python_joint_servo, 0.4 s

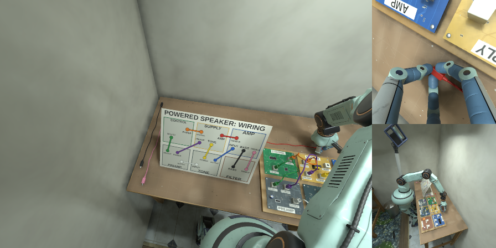R joints 27 58 84 -49 32 -70, 490 -383 17, -3 -47 -88, 7 88 -47, 9, tips 0 -11 145, 11 5 146, -13 6 145. Torso joints 316. Base. Camera 36 224 754, 53 11 -84, 20 -98 0
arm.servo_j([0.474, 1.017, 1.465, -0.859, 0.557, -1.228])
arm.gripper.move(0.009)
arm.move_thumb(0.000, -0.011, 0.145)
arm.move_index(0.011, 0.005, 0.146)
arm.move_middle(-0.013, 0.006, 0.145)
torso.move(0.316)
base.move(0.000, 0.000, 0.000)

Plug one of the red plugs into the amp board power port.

arm.servo_j([0.464, 1.040, 1.444, -0.981, 0.572, -1.146])
arm.gripper.move(0.000)
arm.move_thumb(0.000, -0.010, 0.145)
arm.move_index(0.001, 0.005, 0.142)
arm.move_middle(-0.004, 0.003, 0.142)
